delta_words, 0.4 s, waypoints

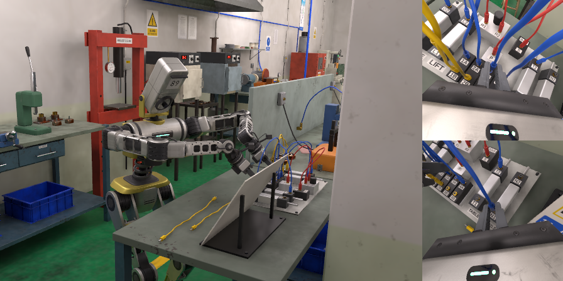R 214 560 1746, 67 71 20, 28 0 -96, 13. L 323 562 1905, 70 71 -8, -11 1 -99, 13. Base. Camera 672, 1 22 98, 100 -4 0

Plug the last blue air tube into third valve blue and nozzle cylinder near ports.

R right 3 down 13 tipaway 0 close 13 L right 1 down 14 tipaway 0 close 13 B500500500
